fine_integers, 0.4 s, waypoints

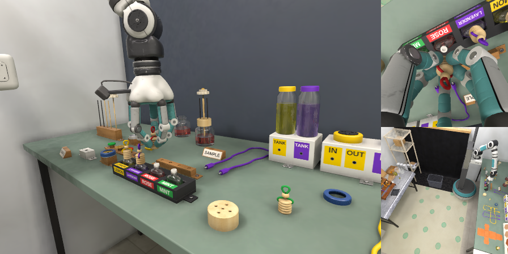R 354 -349 115, 0 0 -100, 99 17 0, 18, tips 0 -17 145, 16 -5 145, 10 14 146, -10 14 145, -16 -5 145. Base. Camera 50 -743 249, 72 66 -21, 66 -75 -5
35433,-34873,11464,-20270,-23999,-65,1771,0,-1668,14499,1602,-507,14535,990,1359,14586,-997,1384,14539,-1583,-467,14504,0,0,0

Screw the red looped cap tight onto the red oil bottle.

35439,-35086,10268,-20279,-23956,-51,322,0,-802,14037,323,-98,13845,190,171,13798,-314,400,13932,-372,-1,13805,0,-9,0
